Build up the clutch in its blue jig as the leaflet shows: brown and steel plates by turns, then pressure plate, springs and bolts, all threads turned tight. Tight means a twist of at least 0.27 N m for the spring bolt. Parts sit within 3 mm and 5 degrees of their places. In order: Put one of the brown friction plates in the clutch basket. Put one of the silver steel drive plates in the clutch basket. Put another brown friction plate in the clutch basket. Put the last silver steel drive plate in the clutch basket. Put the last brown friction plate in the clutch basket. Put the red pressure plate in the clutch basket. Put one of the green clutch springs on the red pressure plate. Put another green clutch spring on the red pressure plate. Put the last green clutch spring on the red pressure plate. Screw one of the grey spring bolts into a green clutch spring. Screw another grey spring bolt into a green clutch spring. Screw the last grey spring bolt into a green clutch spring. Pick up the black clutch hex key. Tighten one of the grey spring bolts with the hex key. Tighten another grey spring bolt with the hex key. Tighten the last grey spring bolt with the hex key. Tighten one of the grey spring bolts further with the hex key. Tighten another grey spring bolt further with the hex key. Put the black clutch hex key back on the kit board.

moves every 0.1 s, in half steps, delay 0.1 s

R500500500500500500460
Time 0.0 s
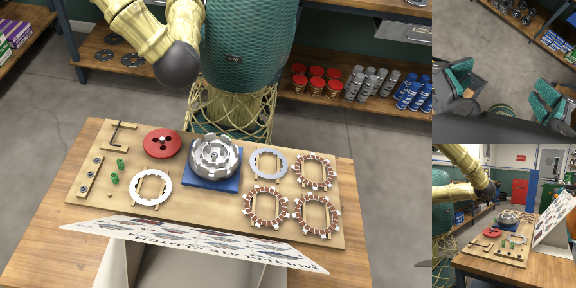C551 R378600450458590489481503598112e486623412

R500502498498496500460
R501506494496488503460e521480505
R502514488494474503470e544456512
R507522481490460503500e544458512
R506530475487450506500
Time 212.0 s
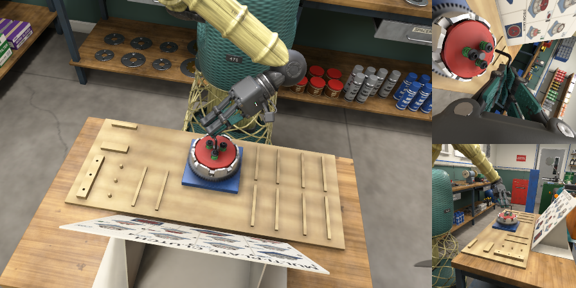C551 R509647387424550459455414477004e454561447

hold
R500500500
hold
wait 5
R502500500
R504504501501500504500e521490503
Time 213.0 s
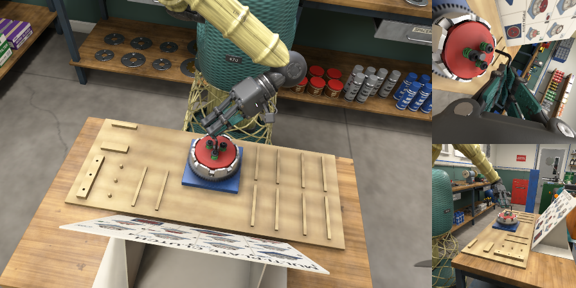C551 R509647387424550459456413477004e455561447

R505508503499500506500e535482507
R505508503499498506500e532480509
R502508502e524482511
R496506501e520482513
R498504498e518482515
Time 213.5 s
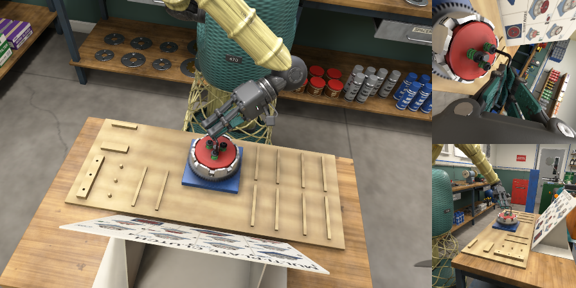C551 R509649387422547458459412477004e461557449

R498502500e518482514
R498502500e518482514
Re518482515
R498502500e520484515
R502502500e524484515
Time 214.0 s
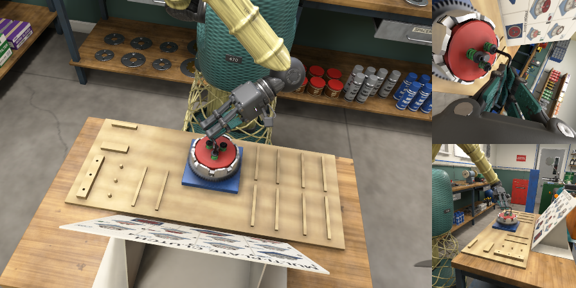C551 R509650387422547458459412477004e466553453

Re524484513
hold
R502500502
R502500502500500498500
hold
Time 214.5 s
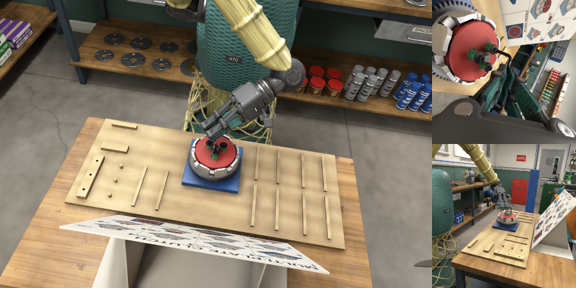C551 R509650387422547459459412477004e471550455

hold
R500498500508500487500
R500496498514500474500
R498496498522500460500
R498496498527500452500
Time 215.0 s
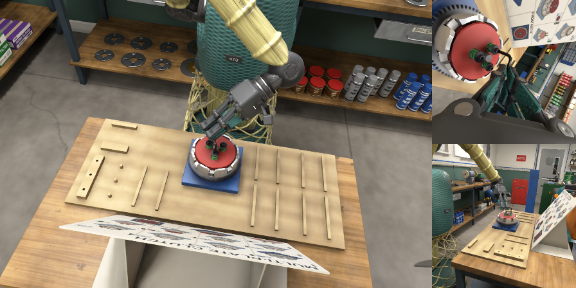C551 R509650387429560463448420471004e464550456

R498498498529500449500e371542505
R496498499529500447500
R496500499529500447500
R496500499529500449500
R496502499529500451500e402572494
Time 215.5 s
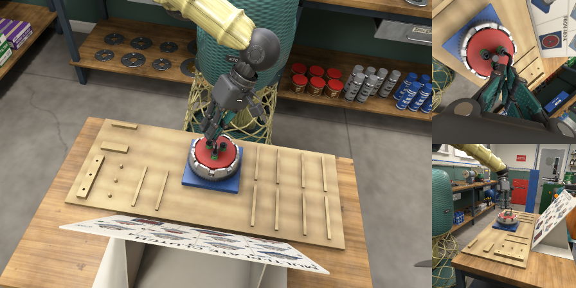C551 R508649386461590481421457456005e433561457

R493502497528500454500
R493502497521500463500
R498502498516500471500
R500502500510500486500
hold
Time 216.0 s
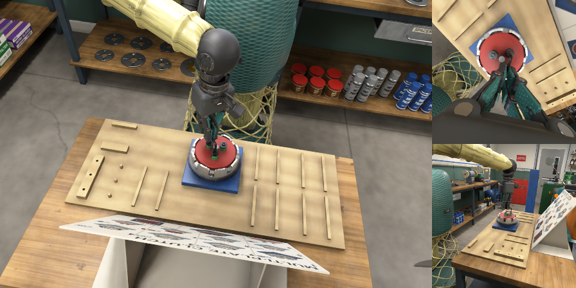C551 R507649385500600502413501451004e413577456

R502502502
R502502502500500500500
hold
hold
R507502503502518502500
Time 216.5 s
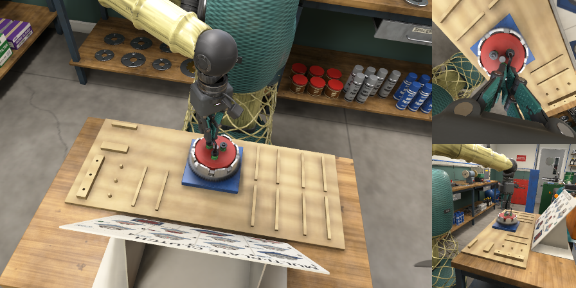C551 R507649386500600502413502451004e412578456

R515500506502538502500
R521502507500556500500e521476503
R525502506500568500500e523472507
R527502504500572500500e531466506
R528500500500572500500e535464505
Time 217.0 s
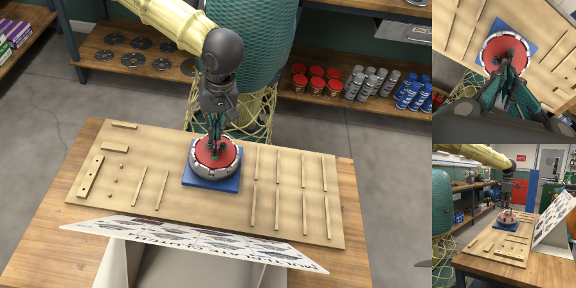C551 R511649387501600502400501494004e417572458

R528500496500572500500e537464507
R527500492500574500500e541464506
R525500490500574498500
R524500486500574498500
R522500483500572500500
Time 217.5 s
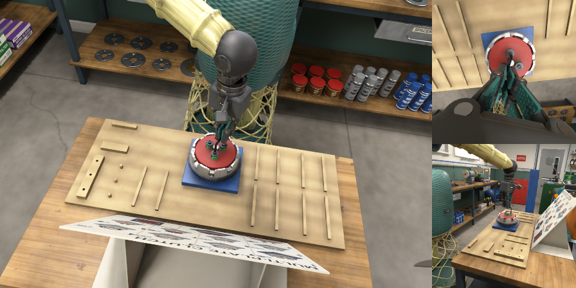C551 R518649385503600501419502559004e427562459

R519500481498572500500
R515500478498574500500e548468507
R513498476498574500500e547472505
R508498475498574500500e550472507
R504498475498574500500
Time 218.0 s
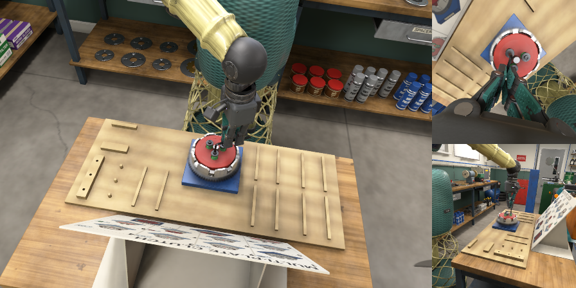C551 R523649379503600500475501597004e441554460

R500498474498572500500
R498498474498572502500
R494498475499574504500
R490498475498574502500
R487498478498572502500e550480513
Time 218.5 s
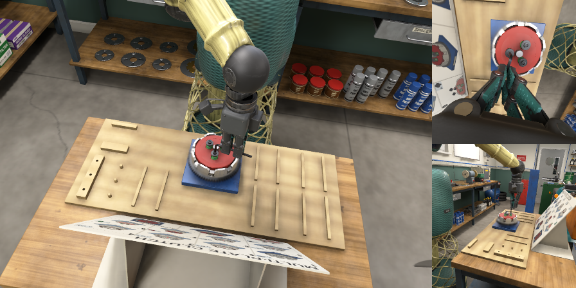C551 R522649372502600498543501590004e455547463

R483498480498572502500e550482511
R479498483498574502500e552480513
R478498485498574502500e554482512
R476498489501572504500e555484514
R475498494501572504500
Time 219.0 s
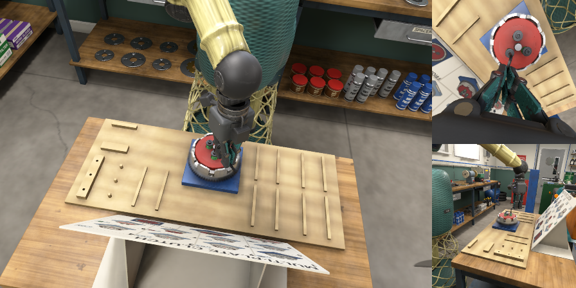C551 R517649366500600496590501543004e468542466

R473498498500572502500
R474498500500572502500
R472498504500574502500
R473498508500574502500
R475498512500572502500
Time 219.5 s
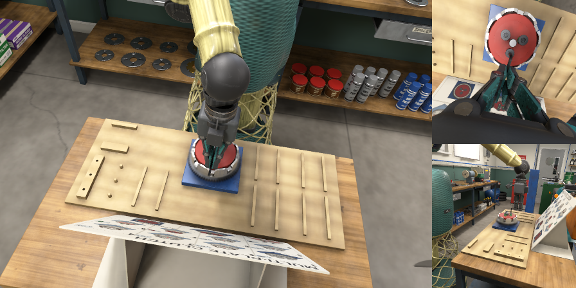C551 R510649366498600497597501475004e482538470

R478498515500572502500
R479498519500572502500e551492517
R481498521500572502500e531492516
R483498523502574502500e514494512
R487498524502574500500e500492512
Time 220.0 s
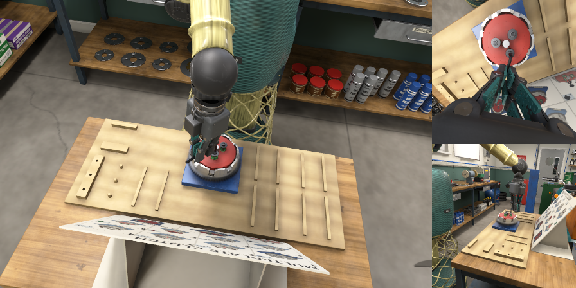C551 R504649370497600499559501420004e494536475

R490498528500572500500e494492515
R494498527500570500500e505492518
R498498525502560500500e508494513
R501498518502546502500e497494508
R502498512502532500500e495496505
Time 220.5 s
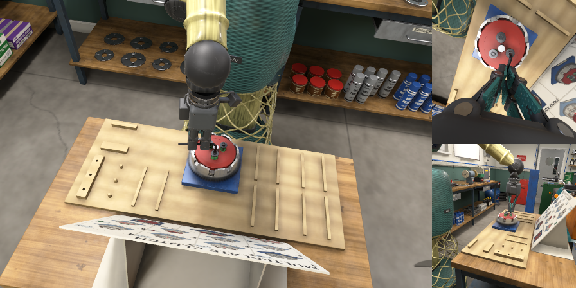C551 R502649376497600501502501400004e495533479

R501498508502520500500e503498504
R501498506500510500500
hold
hold
hold
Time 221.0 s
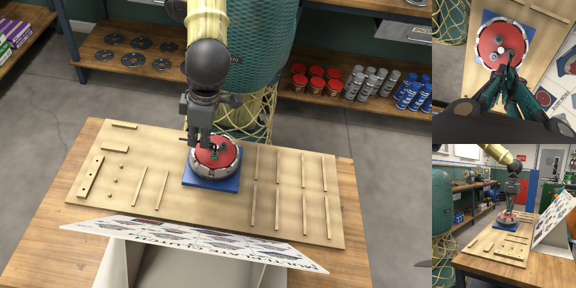C551 R502649377497600501488501401004e495533480

R500498498502490500500
R501498494502480500500
R499498494500484500500
R500496498
R500488500
R502484498500496500500
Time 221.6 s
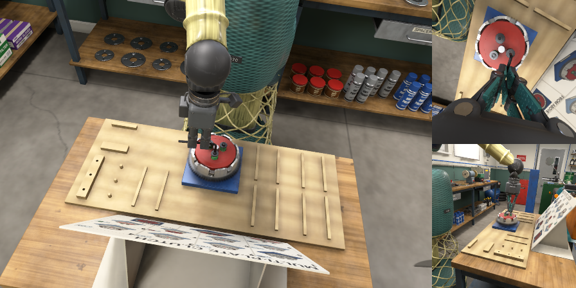C551 R502649376497600502498502400004e493533479

R503488493500474500500
R504494485502448500500
R513498478502420500500
R520500471502396498500e416520466
R530500473500384498500e410526463
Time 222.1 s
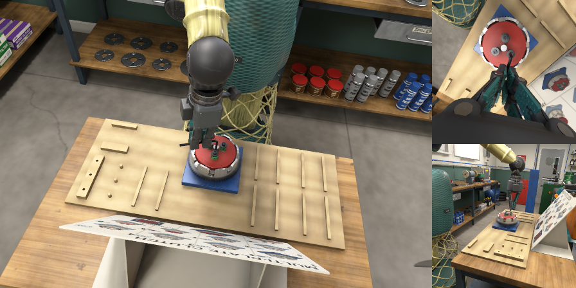C551 R503646373496600501534502406004e485534477

R535500479500382498500e416528464
R543500488500382500500e426530464
R548500495502382500500e430532466
R549500503502384498500e435534469
R548500513502384498500e435534471
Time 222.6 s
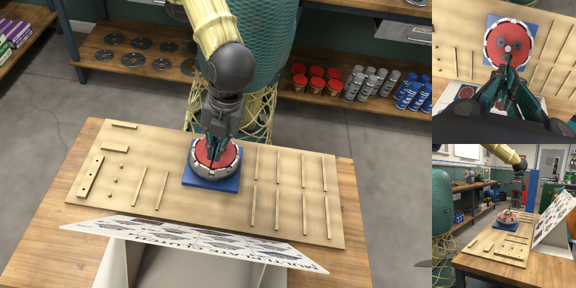C551 R513646369497600498599503487004e464541468

R546500524500382498500e436536475
R543500530502382498500e436538477
R536500539502382500500e436540477
R529498544502382500500e434542479
R521498549502382498500e433544482
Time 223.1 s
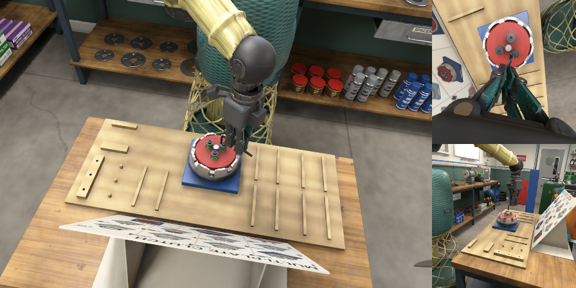C551 R525646375500600497557502582004e448551461

R513500549502384498500e435546481
R503500548502384500500e435550483
R495500547502386500500e437552485
R489500538502406500500e448544489
R490500526502434500500e464532491
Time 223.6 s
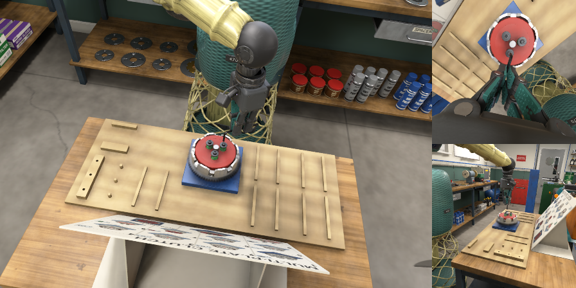C551 R527646388503600499453502588004e430563457

R496500513502464500500
hold
hold
R500500500
hold
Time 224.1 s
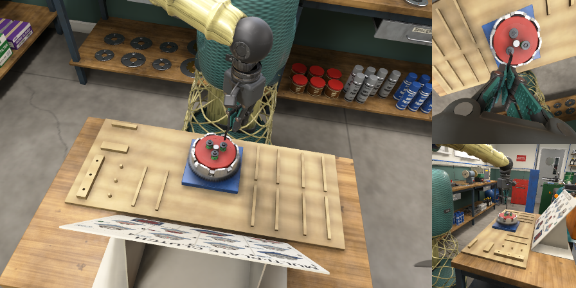C551 R525646392503600501428502570004e425568456

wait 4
R500502500500498500500
R500504500498498500500
R500508498498498500500
R498510498496496501500
R498512498
